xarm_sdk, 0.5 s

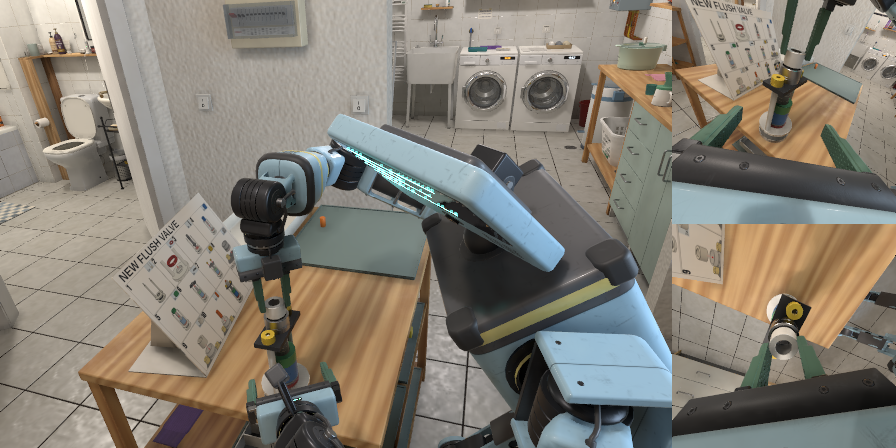R 506 -19 1044, 0 1 -100, -92 -39 0, 36. L 464 113 985, 29 -91 -30, -95 -30 2, 110. Base. Camera 327 641 1553, 7 -88 -47, -100 -5 -6
right.set_servo_cartesian([505.9, -18.5, 1043.7, -179.8, 0.7, -67.0])
right.set_gripper_position(279)
left.set_servo_cartesian([464.4, 113.2, 985.2, 177.0, -72.3, -69.4])
left.set_gripper_position(850)
base.move(0.0, 0.0, 0.0)

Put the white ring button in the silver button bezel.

right.set_servo_cartesian([506.3, -19.1, 1032.0, -179.8, 0.7, -67.0])
right.set_gripper_position(199)
left.set_servo_cartesian([464.6, 113.2, 985.2, 177.0, -72.4, -69.4])
base.move(0.0, 0.1, 0.0)
